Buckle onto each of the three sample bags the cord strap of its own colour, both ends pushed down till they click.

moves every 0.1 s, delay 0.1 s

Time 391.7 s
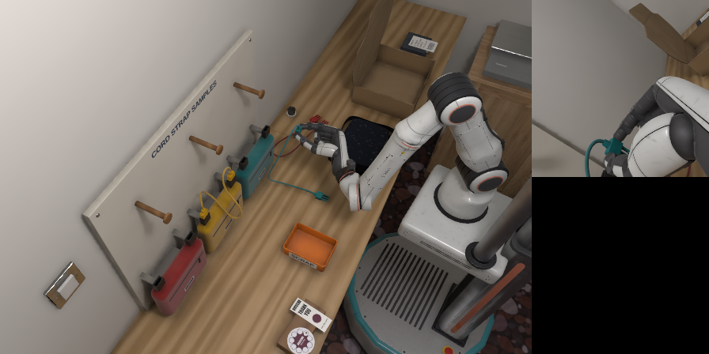C554 R532780501412499547547499588010t522545676i522587679m509564589r486561580l469559572e614690446

hold
R501500500
hold
R501499501
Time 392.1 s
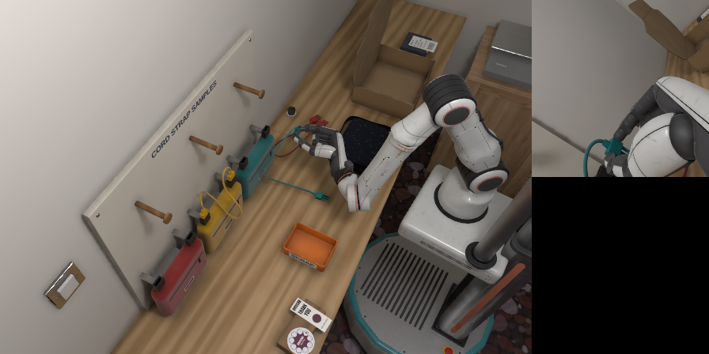C554 R531782501411500546546499589010t522545676i522587679m509564589r486561580l469559572e611692447

hold
hold
R502499502
hold
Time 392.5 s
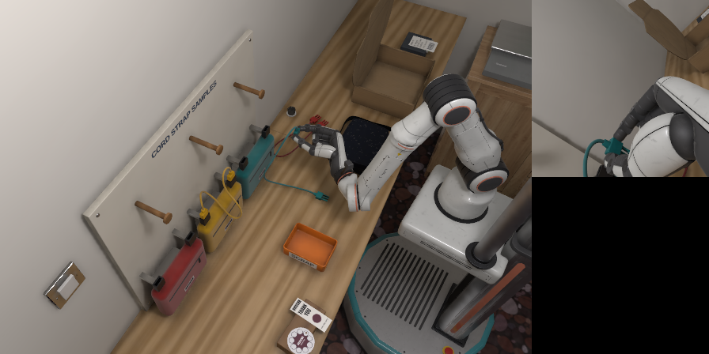C554 R531782501411500546546499589010t522545676i522587679m509564589r486561580l469559572e612692447

hold
hold
hold
hold
